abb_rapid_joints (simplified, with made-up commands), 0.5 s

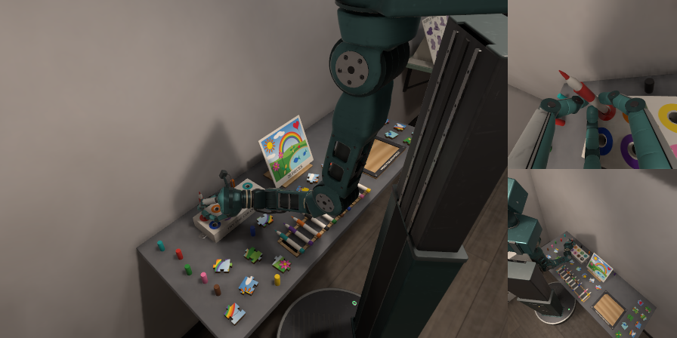R joints 39 -1 61 120 -60 23, 501 -145 95, 87 -12 -47, -47 -43 -77, 14, tips 0 -14 151, 17 10 153, -10 6 151. Torso joints 817. Base. Camera 204 564 873, 12 -76 -64, -99 -11 -7
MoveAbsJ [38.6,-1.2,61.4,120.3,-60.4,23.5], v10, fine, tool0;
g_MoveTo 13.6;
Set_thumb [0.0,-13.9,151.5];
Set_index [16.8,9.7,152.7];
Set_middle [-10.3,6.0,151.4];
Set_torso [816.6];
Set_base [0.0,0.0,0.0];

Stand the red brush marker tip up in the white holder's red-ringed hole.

MoveAbsJ [38.6,2.6,50.0,123.7,-64.4,16.2], v100, fine, tool0;
g_MoveTo 0.0;
Set_thumb [1.0,-10.0,150.3];
Set_index [2.6,4.6,146.4];
Set_middle [-5.1,6.3,149.3];
Set_base [0.3,0.0,0.0];
